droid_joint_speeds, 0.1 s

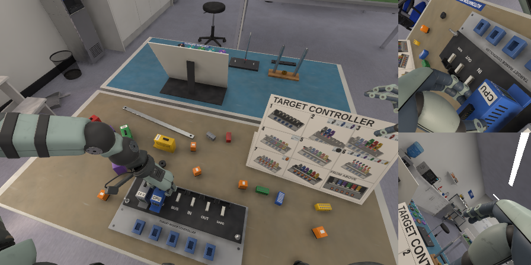R joints 147 116 77 119 59 -13 -94, 422 -423 1180, 61 22 -76, 71 26 65, 81, tips 13 -11 103, 20 89 104, 5 90 105, -9 34 56. L joints 117 44 51 132 37 -12 -111, 327 118 934, 6 15 -99, 26 95 16, 28, tips 12 -17 104, 19 -57 105, 5 -58 105, -9 -36 47. Torso joints 767. Base. Head 0 53. Camera 127 -1 1492, 61 0 -80, 0 -100 0

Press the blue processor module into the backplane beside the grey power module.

[0.00, 0.00, 0.00, 0.00, 0.00, 0.00, 0.00, 0.00, 0.000, 0.000, 0.000, 0.000, 0.000, 0.000, 0.000, 0.000, 0.000, 0.000, 0.000, 0.000, -0.13, -0.09, -0.03, -0.25, -0.04, -0.19, -0.07, 0.83, 0.000, 0.000, 0.000, 0.000, 0.000, 0.000, 0.000, 0.000, 0.000, 0.000, 0.000, 0.000, 0.000, 0.000, 0.000, 0.00, 0.00, 0.00]
